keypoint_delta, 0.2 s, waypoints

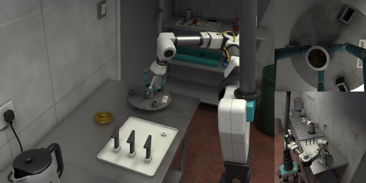R 80 819 1453, -26 93 24, 67 35 -65, 44, tips 0 -26 198, 26 17 199, -24 16 200. Base. Camera 897, 1 50 87, 100 -2 0

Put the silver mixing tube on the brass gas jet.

R500505501511506490490496509t500503499i484496496m516496496 B500500500
